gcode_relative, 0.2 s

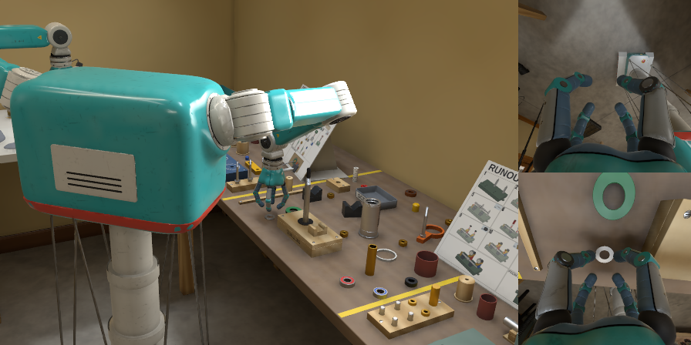R 463 -227 46, -1 1 -100, -100 -9 1, 39, tips 0 -26 123, 26 0 123, 0 26 123, -26 0 123. L 349 393 326, 1 0 -100, 72 -70 1, 50, tips 0 32 123, 32 0 123, 0 -31 123, -32 0 123. Base. Camera -1009 -594 771, 89 25 -38, 28 -96 3

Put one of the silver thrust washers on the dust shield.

T1 G91 G1 X0.9 Y0.2 Z-2.4 A-0.2 B-0.4 C1.2 S40.3
T2 G91 G1 X0.0 Y0.0 Z0.0 A0.0 B0.0 C0.0 S49.9
